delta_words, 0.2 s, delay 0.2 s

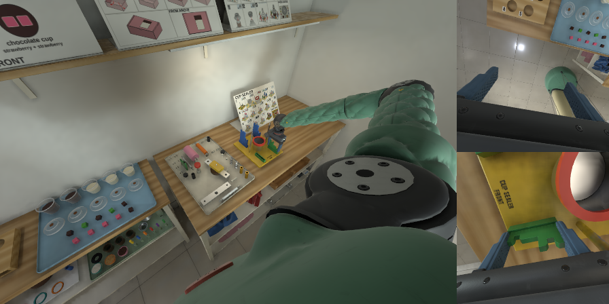R 311 776 772, 0 100 -1, -60 1 80, 75. L -848 236 -18, 0 100 0, 79 0 61, 110. Base. Head -38 47. Camera 831, 0 73 68, 100 0 0

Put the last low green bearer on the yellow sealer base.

R left 1 up 2 away 1 tipaway 0 open 17 L away 1 E501500
